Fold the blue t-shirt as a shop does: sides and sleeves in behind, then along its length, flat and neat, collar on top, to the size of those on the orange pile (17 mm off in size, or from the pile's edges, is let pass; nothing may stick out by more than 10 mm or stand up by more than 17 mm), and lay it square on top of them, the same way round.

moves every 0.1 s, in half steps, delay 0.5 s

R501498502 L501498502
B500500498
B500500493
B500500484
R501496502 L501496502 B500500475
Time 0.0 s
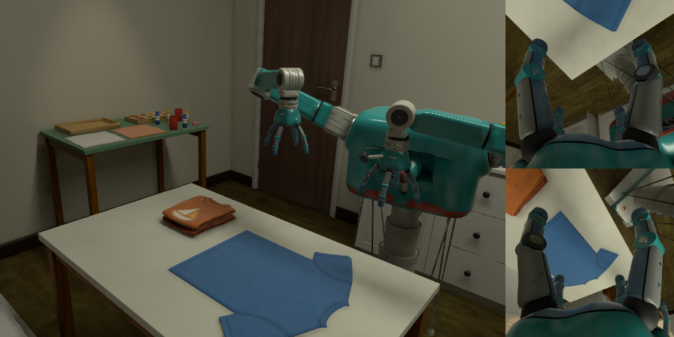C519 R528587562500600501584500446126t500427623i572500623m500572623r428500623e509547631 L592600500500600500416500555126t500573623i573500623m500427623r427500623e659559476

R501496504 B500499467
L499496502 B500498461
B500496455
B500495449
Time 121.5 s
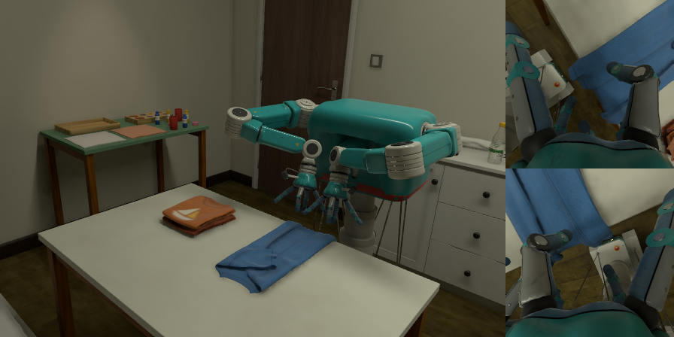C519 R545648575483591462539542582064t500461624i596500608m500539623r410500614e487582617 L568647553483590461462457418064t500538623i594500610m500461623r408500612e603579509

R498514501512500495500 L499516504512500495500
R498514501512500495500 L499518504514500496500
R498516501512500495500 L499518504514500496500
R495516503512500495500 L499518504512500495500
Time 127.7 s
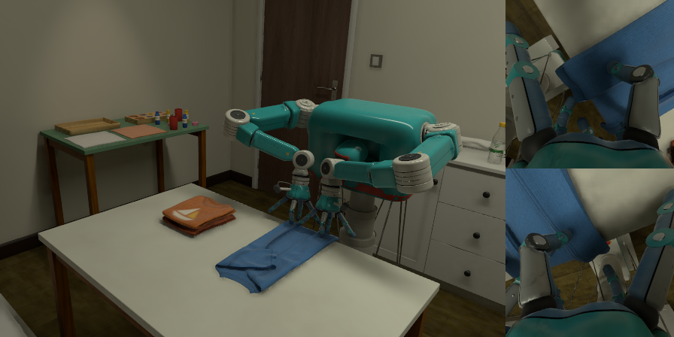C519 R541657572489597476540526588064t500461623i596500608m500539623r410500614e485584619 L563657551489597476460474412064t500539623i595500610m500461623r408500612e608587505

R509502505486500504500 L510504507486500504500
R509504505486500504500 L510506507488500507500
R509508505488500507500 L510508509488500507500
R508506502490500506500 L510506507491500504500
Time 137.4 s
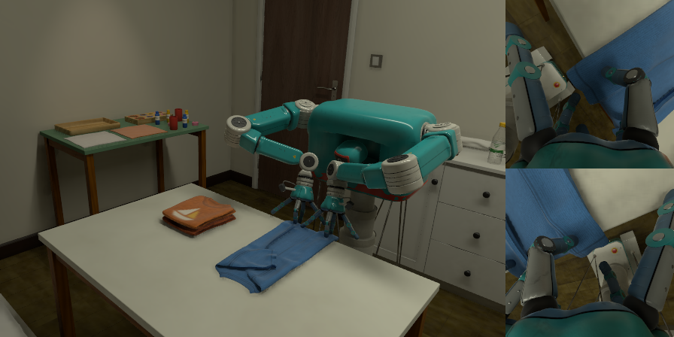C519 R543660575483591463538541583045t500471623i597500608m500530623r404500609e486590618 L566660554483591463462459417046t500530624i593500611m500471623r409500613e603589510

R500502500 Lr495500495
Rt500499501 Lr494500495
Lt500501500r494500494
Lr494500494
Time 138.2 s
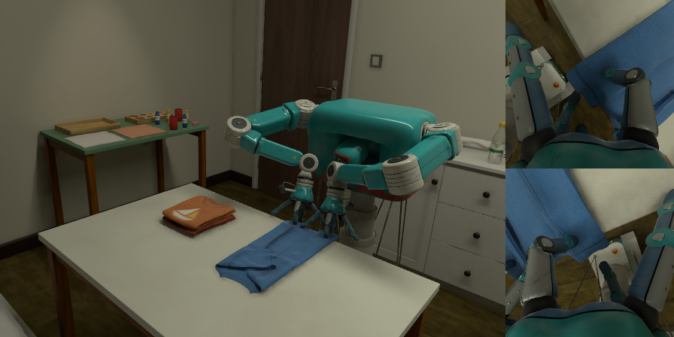C519 R543661575483591462538541583045t500471623i597500608m500530623r404500609e486591618 L566661553483591463462459417045t500529623i593500611m500471623r406500611e603590510

R498502499
R499500498 L499500498
R497500497 L497500495
R495500496t500499501
R495500496 L497500495
R495500495
R495500495 L497500495
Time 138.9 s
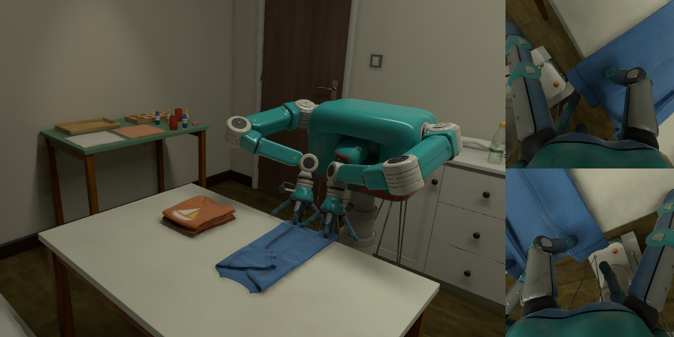C519 R543661575483591462538541583046t500470623i597500608m500530623r404500609e486591618 L566661553483591463462459417046t500530623i593500611m500471623r405500609e603590510

R495500495 L497500495
R495500496 L497500495
R497500497
L499500498
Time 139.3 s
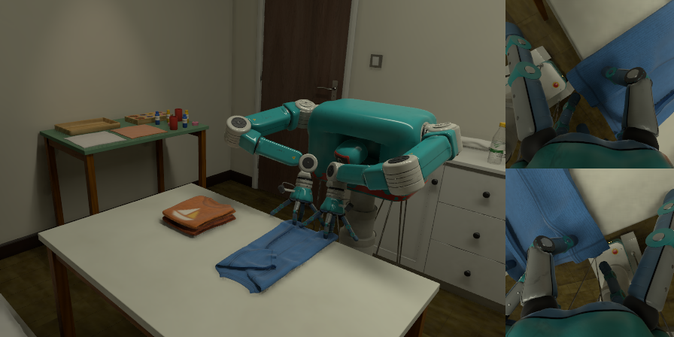C519 R543661574483591463538541583046t500470623i597500608m500530623r404500609e486591619 L566661553483591463462459417046t500530623i593500611m500471623r405500609e604590509

hold
hold
Lt500499500
Rt500502500m500498500 Lm500502500r499500499
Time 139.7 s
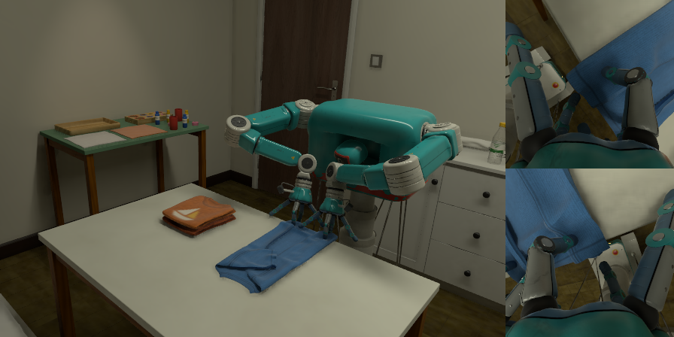C519 R542661573483591463538541583046t500470623i597500608m500530623r404500609e486590619 L565661552483591463462459417046t500530623i593500611m500471623r405500609e604590509

R500500500t500511500m500490500 Lt500490500m500510500
R498498499t500513500m500488500 L499500498t500489500m500512500
R498498499t500508500m500487500 L499500496t500493500m500509500
R500502500t500505498i499500501m500496499 L499500498t500493498i503500498m500507497r499500499
R500502500t500510496i497500502m500491496r502500502 L499502498t500487495i500500499m500514493r501500501
R500500500t500503499i499500500m500496500r499500500 L499500496t500483493i497500502m500519490r504500503
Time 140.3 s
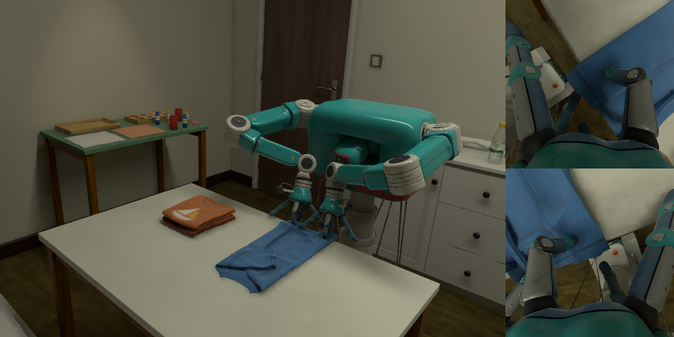C519 R542661573483591463538541583045t500470623i597500608m500529623r404500609e486590619 L565661552483591463462459417045t500529623i593500611m500471623r405500610e604590509

R500500500t500507498i499500501m500493498r501500501 L501500498i495500504r506500505
R500500500t500510496i497500502m500489495r503500502 L501500498i495500504m500509495r506500505
R499498498t500515493i496500503m500483490r506500505 L499500496t500492497i495500504m500506498r505500504
Ri495500504r506500505 L499500496i494500504r504500503
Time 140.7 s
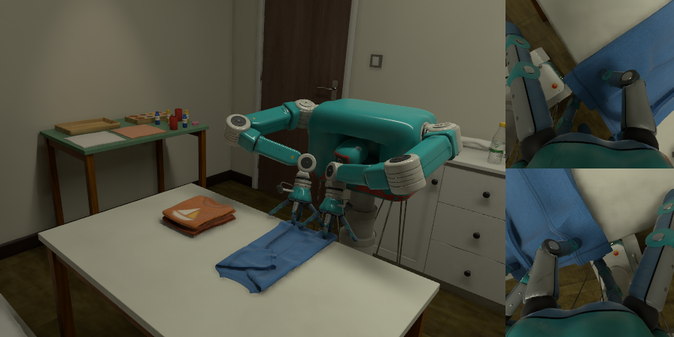C519 R541660572483591462538542583027t500477624i596500608m500517623r404500609e486589619 L564660551483591463462459417028t500524623i594500611m500482622r406500610e604589509

R500498500t500509496i495500504m500491495r505500504 L499500498t500493497i494500504m500505498r503500502
Ri495500504 L499500496t500493497i494500504m500506497
R499498498i494500504r503500502 Lt500494498i494500503m500505499
R499498498i494500504m500491495 Lt500496499m500502500r502500501
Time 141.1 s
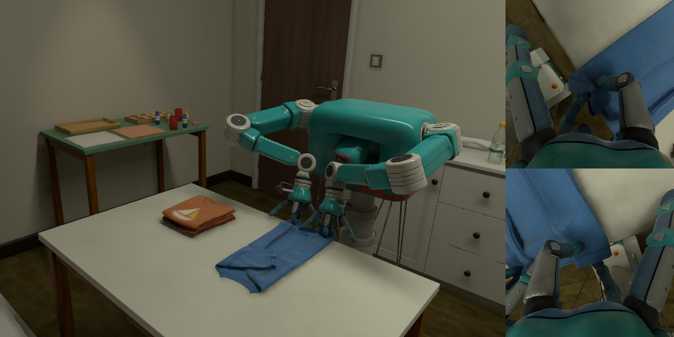C519 R541660572483591462538541583011t500484621i594500610m500508620r407500612e486589619 L564660550483591463462459417004t500513619i589500614m500495616r411500615e605589508

Rt500507497i494500503 L501500498t500498500m500500502
Ri494500503r501500501 Lt500499500i497500501m500498502r502500501
Ri494500503r502500501 Lt500500501i499500500m500497503
Rt500508496m500490494 Lt500501501i503500498m500496503r500500499
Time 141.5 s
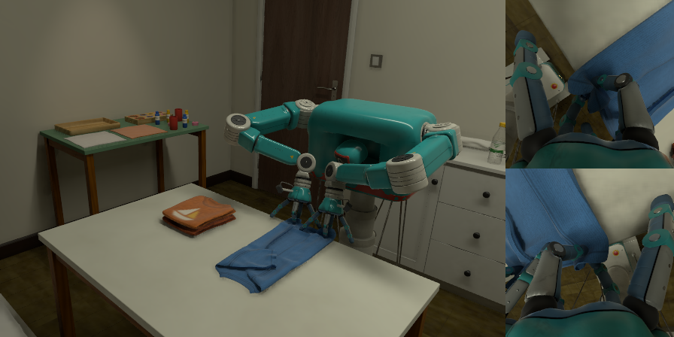C519 R541659571483591463538541583003t500488620i588500615m500505618r413500616e486589619 L564660549483591463462459417004t500512620i583500619m500495617r415500617e605588508

Ri497500502m500489494r501500500 Li507500496m500495503r498500499
Rt500509495i497500502m500487493 Lt500496498i508500496m500501500r497500498
Rt500510495i497500502m500487492 Lt500490495i504500498m500509495r499500499
Lt500487493i498500501m500513492r502500501
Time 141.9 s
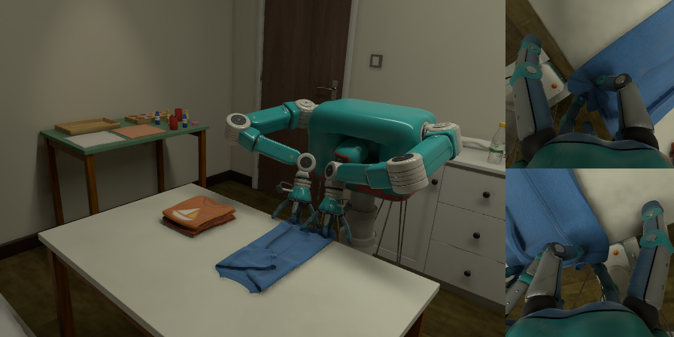C519 R541659571483591463538541583002t500489620i581500619m500505618r415500617e486588619 L564659549483591463462459417005t500513621i578500620m500494618r416500618e605588508

Rm500487491 Li494500503m500513492r504500502
Rt500511494m500486491 Lt500488493r506500503
Li496500502r506500503
Li496500502r506500503
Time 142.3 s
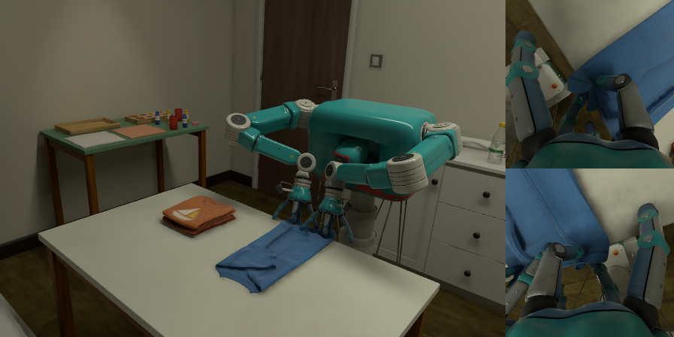C519 R541659571483591463538541583002t500489620i578500621m500504619r420500621e486588619 L564659549483591463462460417005t500513621i584500617m500494619r415500617e605588508

R498498499 L502500499
R500496500 L502498499i497500502r505500502
R500494500 L502496501r504500502
R500490500 L502492501
R502488501 L504490501
R502488501 L502488501
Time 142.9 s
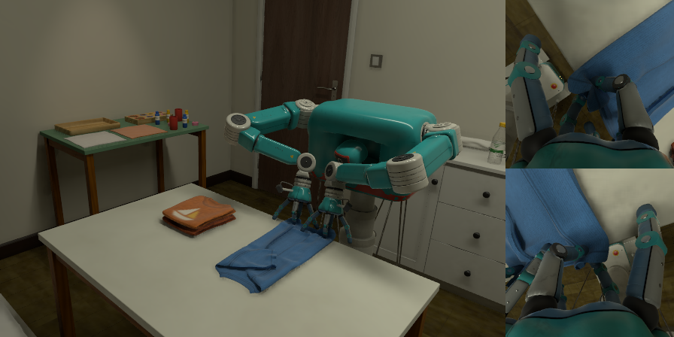C519 R541659571483591463538541583002t500489621i577500621m500505619r420500621e486588619 L564659549482591463462459417003t500512621i579500620m500495618r420500619e605588508

R503490503 L501488502i499500500
R501490502 L501490502
R501492502m500486491 L501492502
hold
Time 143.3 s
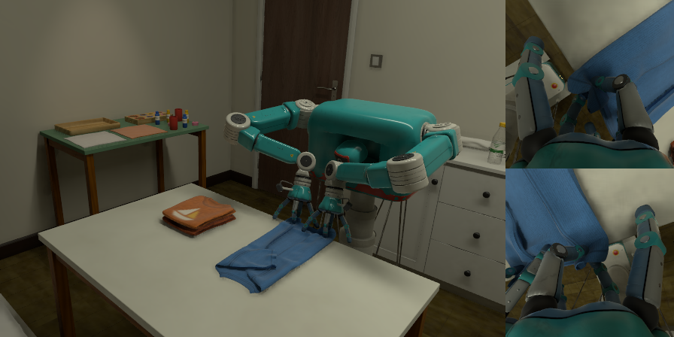C519 R541658571483591463538541583001t500489621i576500622m500504619r420500621e486587619 L564658549483592464462460417003t500511621i576500622m500495618r424500621e605588508

hold
R508494508505500497500 L508494508505500497500
R515492514509500496500 L515492514510500494500
R517490515512500495500 L517492515512500495500
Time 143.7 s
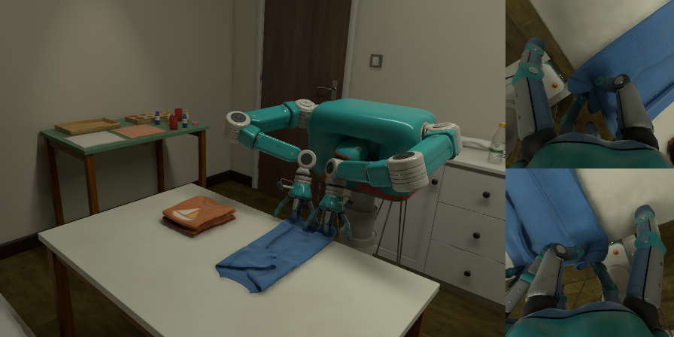C519 R541656571483591463538541583001t500489621i576500622m500504619r420500621e486586619 L564657549483592463462460417003t500511621i575500622m500495618r424500622e605586507

R516490517512500495500 L516492517512500495500
R514492516512500495500 L514490516510500494500
R515492514512502495500m500485490 L514490516510500494500
R517490515512502495500 L516490517512500493500
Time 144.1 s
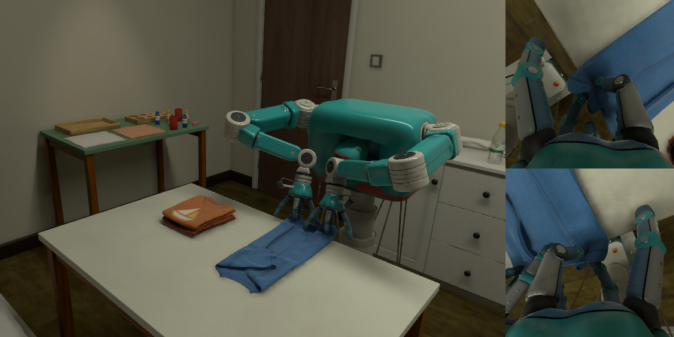C519 R542655573484592465538538584001t500489621i576500622m500504619r420500621e486586619 L565656551484593466461462416003t500511621i575500622m500495619r424500622e606586507

R516488517512500493500 L516490517514500494500
R516488517514500494500t500512493 L516490517514500494500
R516488517514500494500 L518488517514500494500
R518490517514500494500 L518488517514500494500m500513491
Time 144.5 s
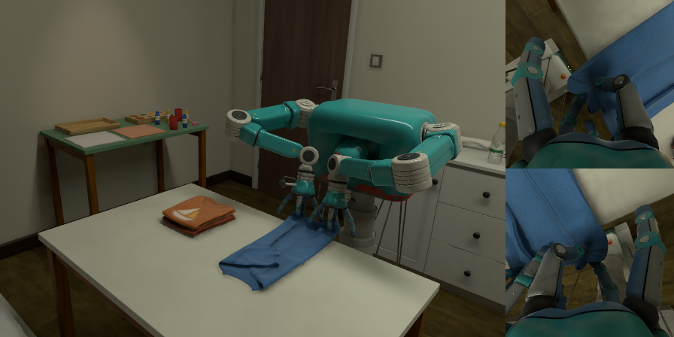C519 R545654576488596474540529587001t500489621i576500622m500504619r420500621e486584617 L568655554488596474460471413003t500511621i575500622m500495619r424500622e607587506

R516488517514500494500 L516486517514500494500
R511486511514500494500 L511486511514498494500
R509484507514500496500 L506484508514498496500
R503482503509500496500 L503482503509500496500
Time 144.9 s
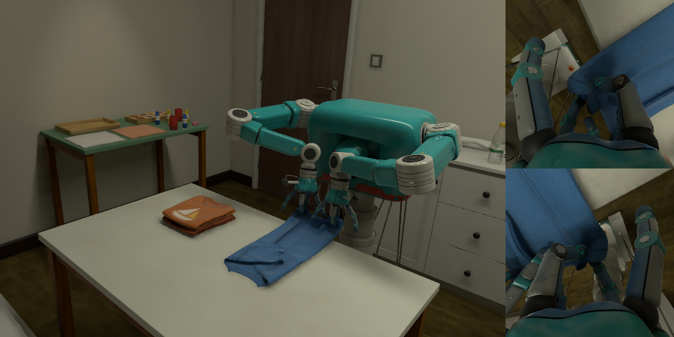C519 R549652580492598484541518589001t500489621i576500622m500504619r420500621e487583616 L572653558493598484459482411003t500511621i575500622m500495619r424500622e610587504

R500478500 L500478500
R497474497502500499500 L497474497502500499500e504478495
R495472495502500499500 L495472495502500499500
R494470492502500499500 L494470492502500499500
